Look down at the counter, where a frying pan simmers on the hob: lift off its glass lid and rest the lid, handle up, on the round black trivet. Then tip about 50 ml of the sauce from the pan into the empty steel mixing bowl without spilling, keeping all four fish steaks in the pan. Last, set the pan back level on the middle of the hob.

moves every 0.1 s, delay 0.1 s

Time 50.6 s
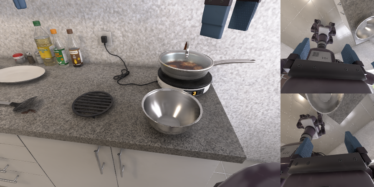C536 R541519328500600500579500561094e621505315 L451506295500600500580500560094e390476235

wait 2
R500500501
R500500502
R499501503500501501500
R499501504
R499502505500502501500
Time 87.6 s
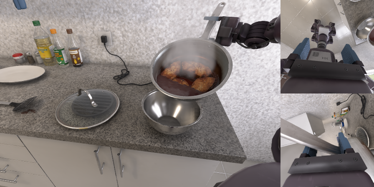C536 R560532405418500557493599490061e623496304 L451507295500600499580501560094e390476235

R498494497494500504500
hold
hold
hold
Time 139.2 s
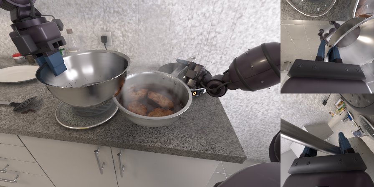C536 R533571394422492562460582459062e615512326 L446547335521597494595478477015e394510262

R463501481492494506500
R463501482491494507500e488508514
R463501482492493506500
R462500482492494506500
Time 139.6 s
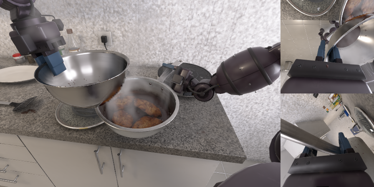C536 R518573387418493556463582456062e611516331 L446547335521597493594478476015e394510262

R463502481492495505500
R463501481491494505500
R465501482491494505500
R468500484491494505500
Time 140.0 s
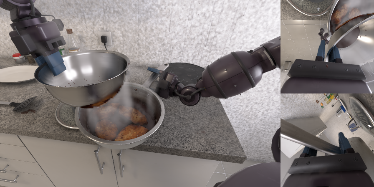C536 R503574380414492551466582454062e605521337 L446547335521597493594478476015e395510262

R474499487491496505500
R480499489492496505500
R487499492
R491498494491498504500
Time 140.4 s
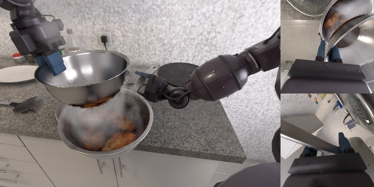C536 R492575375411492545468582452062e600525341 L446547335521597493594478476015e395510262

hold
hold
hold
hold
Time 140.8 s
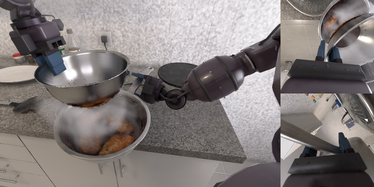C536 R490576373410493544470582451062e599526342 L446546335521597493594478476015e395510262

hold
hold
hold
hold
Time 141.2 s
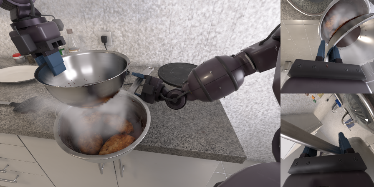C536 R490576373410493544470582451062e599526342 L446547335521597493594478476015e395510262

hold
hold
hold
hold
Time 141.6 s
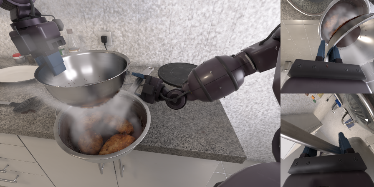C536 R490576373410493544470582451062e599526342 L446546335521597493594478476015e395510262

hold
hold
hold
hold
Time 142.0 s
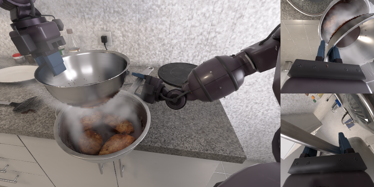C536 R490576373410493544470582451062e599526342 L446547335521597493594478476015e395510262

hold
hold
hold
hold
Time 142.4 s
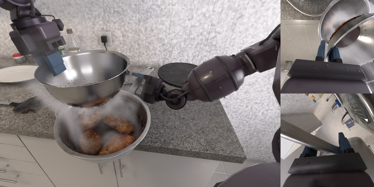C536 R490576373410493544470582451062e599526342 L446547335521597493594478476015e395510262

hold
hold
hold
hold
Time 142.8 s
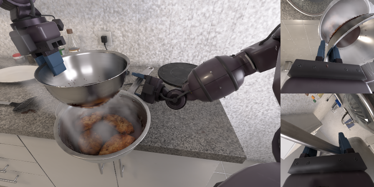C536 R490576373410493544470582451062e599526342 L446546335521597493594478476015e395510262

hold
hold
hold
hold
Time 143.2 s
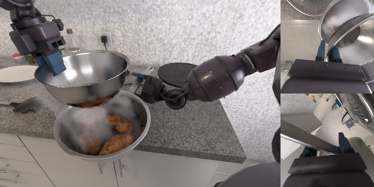C536 R490576373410493544470582451062e599526342 L446547335521597493594478476015e395510262

hold
hold
hold
hold
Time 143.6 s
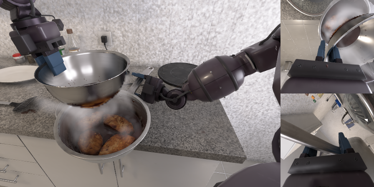C536 R490576373410493544470582451062e599526342 L446547335521597493594478476015e395510262

hold
hold
hold
hold
